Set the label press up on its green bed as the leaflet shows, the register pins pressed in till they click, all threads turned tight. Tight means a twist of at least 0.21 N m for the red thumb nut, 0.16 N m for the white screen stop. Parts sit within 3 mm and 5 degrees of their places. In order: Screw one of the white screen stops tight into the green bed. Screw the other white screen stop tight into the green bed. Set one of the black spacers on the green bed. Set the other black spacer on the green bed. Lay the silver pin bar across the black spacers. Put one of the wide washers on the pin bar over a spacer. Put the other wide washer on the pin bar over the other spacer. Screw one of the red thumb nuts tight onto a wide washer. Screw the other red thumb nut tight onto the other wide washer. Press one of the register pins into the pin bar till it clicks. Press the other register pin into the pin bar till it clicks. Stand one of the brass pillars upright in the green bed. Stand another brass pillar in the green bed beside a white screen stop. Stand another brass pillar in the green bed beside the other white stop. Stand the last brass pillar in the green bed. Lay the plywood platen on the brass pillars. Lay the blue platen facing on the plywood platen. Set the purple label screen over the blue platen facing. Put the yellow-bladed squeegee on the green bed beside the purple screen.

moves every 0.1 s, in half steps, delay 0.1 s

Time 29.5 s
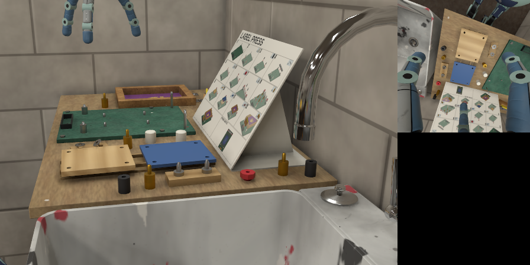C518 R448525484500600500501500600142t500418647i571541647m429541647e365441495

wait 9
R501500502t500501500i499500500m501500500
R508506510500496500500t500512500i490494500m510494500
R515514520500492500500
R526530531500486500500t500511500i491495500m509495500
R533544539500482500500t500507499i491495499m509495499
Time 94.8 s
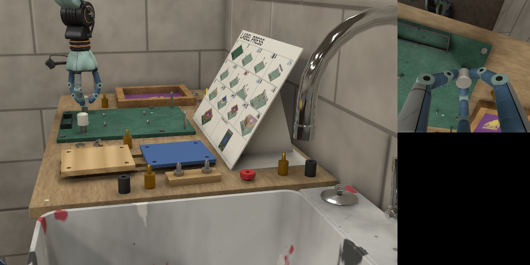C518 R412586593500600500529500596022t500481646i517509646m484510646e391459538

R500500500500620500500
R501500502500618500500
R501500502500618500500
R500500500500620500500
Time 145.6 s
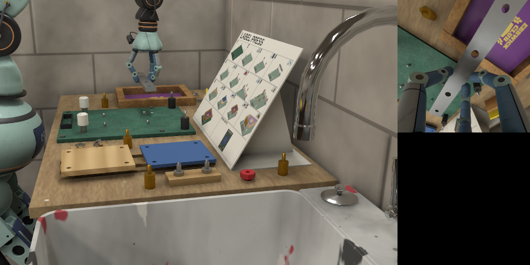C518 R455575614494600498597506525028t500470646i513513642m487513643e402451590

R499498407499504503500
R516500406499504503500
R526500404499502503500
R539500412499502503500
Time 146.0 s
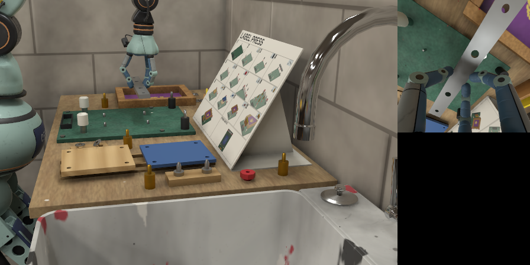C518 R457575593493600499597507523028t500470646i512513642m487513643e402450583

R554500424
R574500451498502501500
R590500479498504501500
R592502502
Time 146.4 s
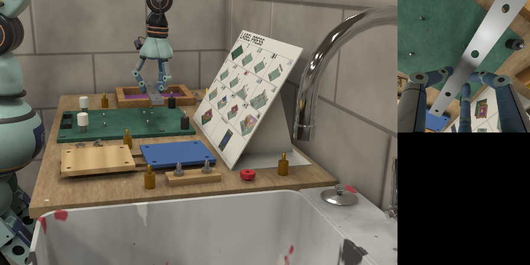C518 R472575582491600499597509521028t500470646i512513642m487513643e412456580

R581506512
R557512512i496491496m505491496
R534516507
R514510504
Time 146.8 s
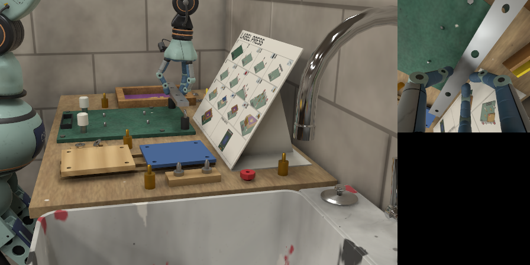C518 R485577584491600498597509521028t500470646i512513642m487513643e420462581

hold
R500498500
hold
hold
R503502501499500503500
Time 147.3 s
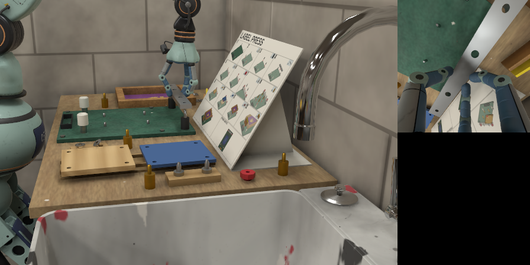C518 R486578585492600498597508521028t500470646i512513642m487513643e422463581

R503506501499500504500
R501508502
R500506500
R500506500
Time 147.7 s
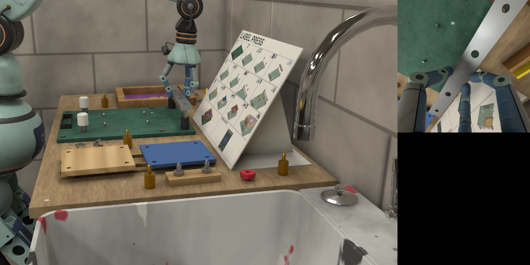C518 R486580585490599498597510521028t500470646i512513642m487513643e423465581

R500508500
R500508500
R500506500
hold
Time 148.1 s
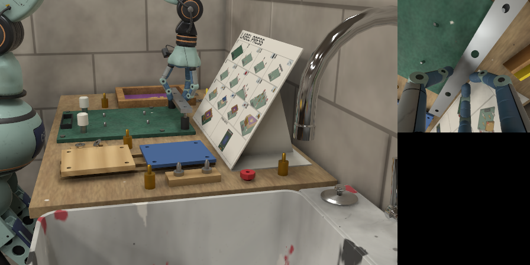C518 R486581585490599498597510521028t500470646i512513642m487513643e424466581

hold
hold
R500500500
R500504500
R498514501501500502500
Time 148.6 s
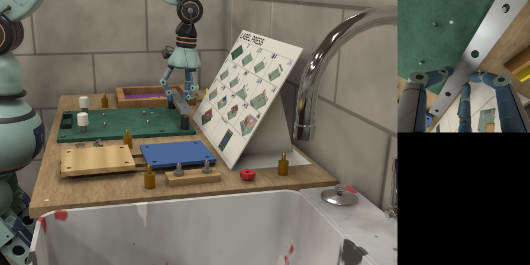C518 R486582585490599498597510521028t500470646i512513642m487513643e425466581

R498524501i496490497m504490496
R500518500
hold
hold
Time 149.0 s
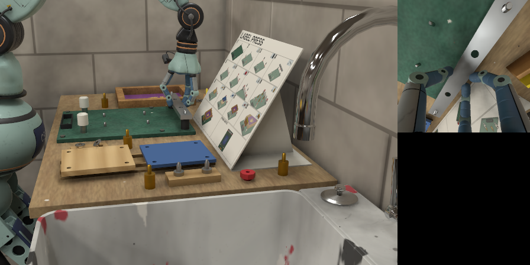C518 R486586585489599499597511521028t500470646i512513642m487513642e426468581

hold
Rt500513495i496494497m504494497
Rt500505498i499497499m501497499
Rt500499500i501500500m499500500
R500496500t500497500i503501500m497501500
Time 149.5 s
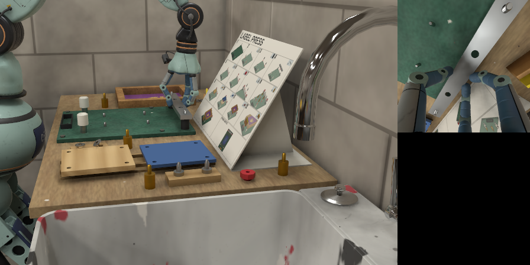C518 R486586585489599499597511521029t500469647i513513642m487513643e426468581

R500486500t500495500i504502500m496502500
R499476498t500492500i515506503m486505503
R499474498t500495500i516505503m484505503
R500478500t500499500i514503503m487504503
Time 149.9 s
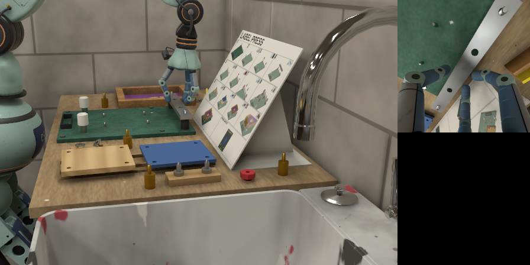C518 R486581585489599499597511521049t500462647i524518645m476517645e424466581

R500486500
Ri504500501m497500501
Rm498500501
hold
hold
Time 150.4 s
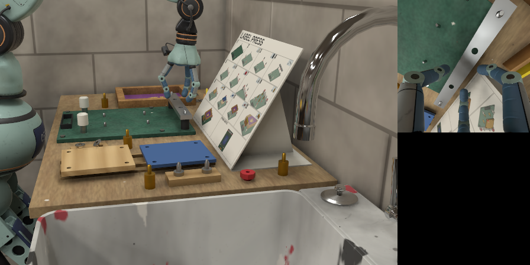C518 R486580585489599499597511521057t500463647i532518646m468519647e423465581

Rt500493502i506504502m494503502
Rt500479504i519511504m482510504
Rt500464502i530518502m469518502
Rt500465499i532519499m467519498
Rt500475496i524513496m476514496
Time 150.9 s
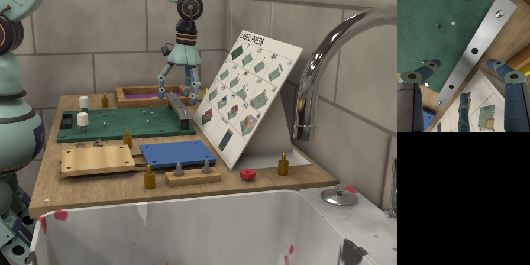C518 R486580585489599499597511521120t500431650i558534650m441534650e423465581

Rt500487497i513507497
hold
hold
hold
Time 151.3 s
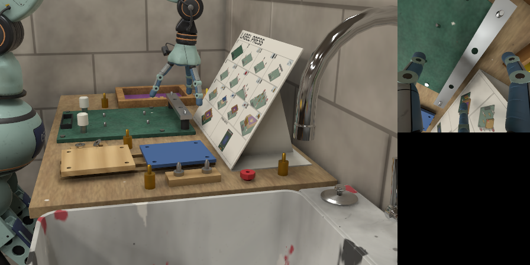C518 R486580585489599499597511521142t500418647i571541647m429541647e423465581

R496488495t500506500i495497500m505497500
R486480486499496498500t500512500i489494500m510494500
R473482471501490497500
R459490457502486499500t500509499i491495499m509495499
